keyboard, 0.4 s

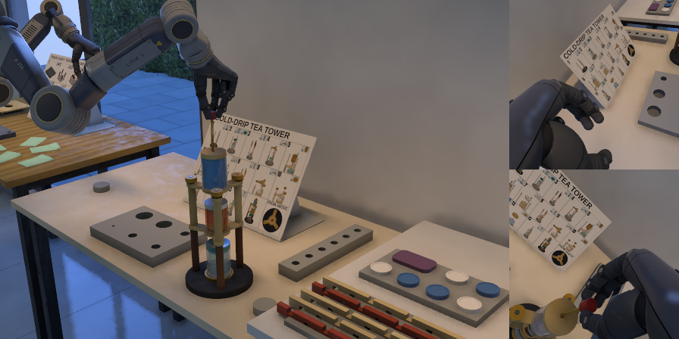R -100 350 1313, -3 100 -1, 57 2 82, 9, tips 15 34 124, 24 59 125, 6 58 125, -10 43 56, -22 42 51. L -513 376 1863, 1 91 -42, -100 0 -3, 32, tips 15 -24 124, 24 -70 125, 6 -70 125, -10 -40 66, -21 -39 60. Base. Camera 772, -1 35 94, 100 2 0

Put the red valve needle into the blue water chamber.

R> f6 x9 thumb 1 1 0 index 0 -2 0
